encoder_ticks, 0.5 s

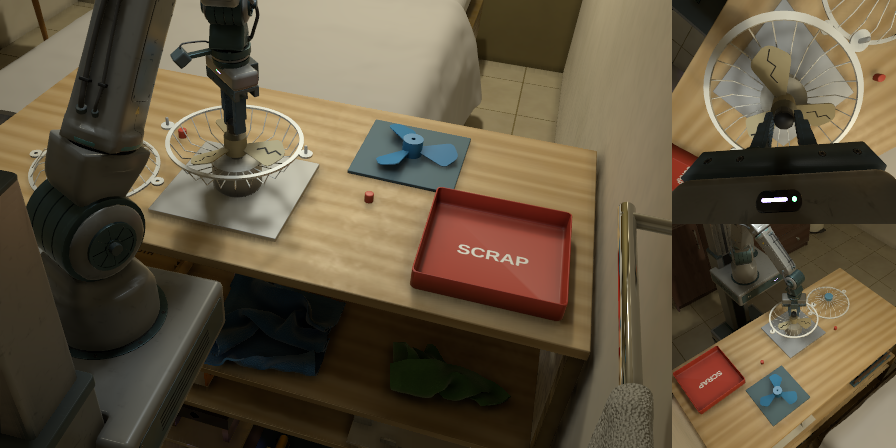R joints 29 22 30 115 -15 46 -127, 500 -26 151, 1 0 -100, 68 74 1, 29. Torso joints 499. Base. Camera -529 -447 816, 76 17 -63, 24 -97 4
2375,2302,2393,3357,1873,2573,602,29,499,0,0,2048

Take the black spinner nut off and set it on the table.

2357,2295,2394,3285,1892,2647,637,0,499,0,0,2048
